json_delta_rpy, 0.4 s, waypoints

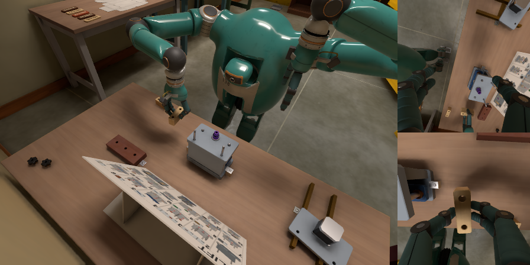R 432 -113 137, 0 0 -100, 8 -100 0, 21, tips 0 -20 145, 12 18 147, -12 18 146. L 318 223 333, 0 0 -100, 98 21 0, 107, tips 0 63 145, 12 -62 146, -12 -62 146. Base. Camera 870 254 682, -57 -33 -75, -56 83 6

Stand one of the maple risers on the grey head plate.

{"right": {"position": {"x": 34.1, "y": 129.9, "z": 86.1}, "rotation": {"roll": 0.2, "pitch": 0.0, "yaw": -5.5}, "grip": 0.05, "thumb": {"thumb_x": 0.0, "thumb_y": 13.7, "thumb_z": -5.7}, "index": {"index_x": 0.0, "index_y": -12.7, "index_z": -4.1}, "middle": {"middle_x": 0.0, "middle_y": -10.7, "middle_z": -3.8}}, "left": {"position": {"x": 0.1, "y": -0.1, "z": -0.2}, "rotation": {"roll": -0.1, "pitch": 0.0, "yaw": 0.0}, "thumb": {"thumb_x": 0.0, "thumb_y": 0.6, "thumb_z": 0.3}, "index": {"index_x": 0.0, "index_y": -0.3, "index_z": -0.1}, "middle": {"middle_x": 0.0, "middle_y": -0.4, "middle_z": 0.0}}, "base": {"forward": 0.2, "left": -0.2, "turn_left": 0.0}}
